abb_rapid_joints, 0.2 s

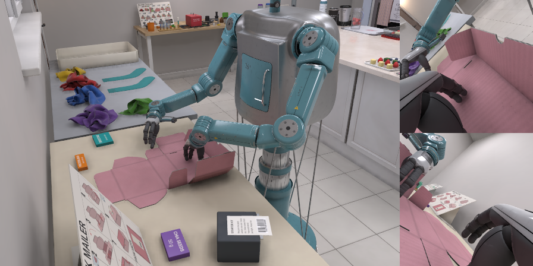R joints 19 18 -6 66 107 -58 -98, 517 -165 39, 38 59 -71, 38 60 71, 54, tips 12 11 124, 21 80 126, 4 80 125. L joints 41 25 -59 89 69 -60 -47, 411 35 16, 2 -2 -100, 0 100 -2, 95, tips 15 9 124, 21 -103 125, 4 -100 126. Torso joints 355. Base. Camera 890 1107 718, -38 -81 -44, -90 44 -3
T_ROB_R: MoveAbsJ [19.2,18.4,-6.4,65.5,107.0,-58.4,-98.1], vmax, fine, tool0;
T_ROB_R: g_MoveTo 54.3;
T_ROB_R: Set_thumb [12.4,10.9,124.2];
T_ROB_R: Set_index [20.7,80.0,125.7];
T_ROB_R: Set_middle [4.1,80.4,125.3];
T_ROB_L: MoveAbsJ [41.1,24.8,-59.4,88.6,68.8,-60.3,-47.4], vmax, fine, tool0;
T_ROB_L: g_MoveTo 95.3;
T_ROB_L: Set_thumb [15.1,8.9,123.5];
T_ROB_L: Set_index [21.4,-103.2,124.8];
T_ROB_L: Set_middle [4.3,-99.6,125.7];
Set_torso [355.3];
Set_base [0.0,0.0,0.0];

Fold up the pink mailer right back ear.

T_ROB_R: MoveAbsJ [18.4,19.0,-7.1,71.0,105.7,-56.7,-93.1], vmax, fine, tool0;
T_ROB_R: g_MoveTo 42.8;
T_ROB_R: Set_thumb [16.5,13.2,125.1];
T_ROB_R: Set_index [20.7,79.5,125.7];
T_ROB_R: Set_middle [3.4,80.4,125.3];
T_ROB_L: MoveAbsJ [41.7,23.4,-61.3,86.1,66.5,-62.1,-46.1], vmax, fine, tool0;
T_ROB_L: g_MoveTo 96.0;
T_ROB_L: Set_thumb [15.1,9.7,123.6];
T_ROB_L: Set_index [21.4,-103.3,124.7];
T_ROB_L: Set_middle [4.2,-103.0,127.8];
Set_torso [354.5];
Set_base [0.0,0.1,0.0];
